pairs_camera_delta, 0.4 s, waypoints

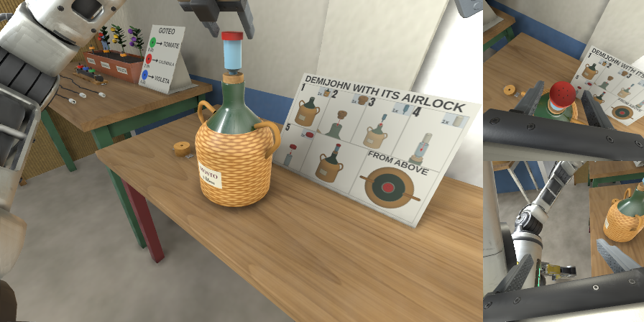R 83 -49 52, -72 32 62, 42 -51 75, 110. L -19 -256 434, 29 14 95, 92 22 -32, 66. Base. Camera 432, 0 -83 -56

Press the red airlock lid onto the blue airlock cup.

R: position x=+0 y=+0 z=+0 | L: position x=-12 y=-6 z=-39 rotation rx=-0.1 ry=+0.0 rz=+0.0 grip=+14 | base forward=+0 left=+0 turn_left=+0.0
